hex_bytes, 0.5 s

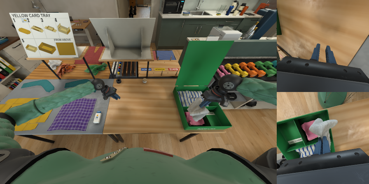R 429 547 308, -18 98 -9, -98 -18 0, 3. L -182 673 454, 53 85 0, -85 53 1, 20. Base. Head 0 52. Camera 764, 0 79 61, 100 0 0

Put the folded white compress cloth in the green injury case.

81A79293775476E7EAFFF7F9804803800800800D1B800800800800800
